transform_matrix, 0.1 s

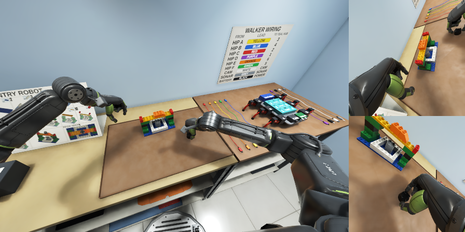R 497 -142 26, -1 1 -100, 97 25 0, 20, tips 15 22 124, 15 71 125, 7 43 74, -10 40 66, -21 39 59. L 537 201 165, 0 -1 -100, -83 56 -1, 25, tips 15 -19 124, 15 -75 126, 6 -44 74, -10 -40 66, -21 -39 60. Base. Camera 105 -9 546, 72 -9 -68, -12 -99 0
right matrix: -0.247 0.969 -0.005 0.497 0.969 0.247 0.009 -0.142 0.010 -0.003 -1.000 0.026; gripper: 0.020; thumb: 0.015 0.022 0.124; index: 0.015 0.071 0.125; middle: 0.007 0.043 0.074; ring: -0.010 0.040 0.066; little: -0.021 0.039 0.059
left matrix: -0.556 -0.831 0.004 0.537 -0.831 0.556 -0.006 0.201 0.002 -0.007 -1.000 0.165; gripper: 0.025; thumb: 0.015 -0.019 0.124; index: 0.015 -0.075 0.126; middle: 0.006 -0.044 0.074; ring: -0.010 -0.040 0.066; little: -0.021 -0.039 0.060
base: 0.000 0.000 0.000

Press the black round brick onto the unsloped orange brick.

right matrix: -0.247 0.969 -0.005 0.497 0.969 0.247 0.009 -0.142 0.010 -0.002 -1.000 0.026; gripper: 0.014; thumb: 0.015 0.026 0.124; index: 0.015 0.066 0.125; ring: -0.010 0.041 0.065; little: -0.021 0.039 0.060
left matrix: -0.556 -0.831 0.005 0.537 -0.831 0.556 -0.006 0.201 0.002 -0.007 -1.000 0.166; ring: -0.010 -0.040 0.065; little: -0.021 -0.039 0.059
